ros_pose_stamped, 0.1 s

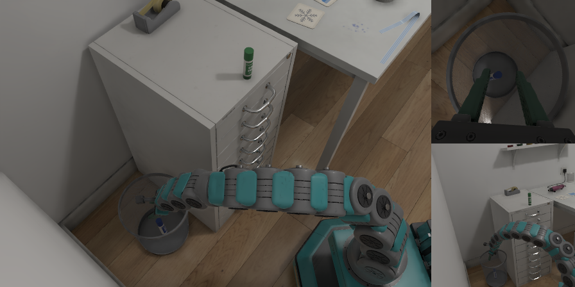R 743 -250 324, 42 -21 -88, -11 -98 18, 43. Camera 539 278 1546, -3 -54 -84, -100 8 -2
pose: {position: {x: 0.7428, y: -0.2499, z: 0.3236}, orientation: {x: 0.970, y: -0.033, z: 0.219, w: 0.099}}
gripper: {position: 0.0428}

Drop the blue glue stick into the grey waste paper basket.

pose: {position: {x: 0.7427, y: -0.2499, z: 0.3236}, orientation: {x: 0.970, y: -0.033, z: 0.219, w: 0.099}}
gripper: {position: 0.0561}
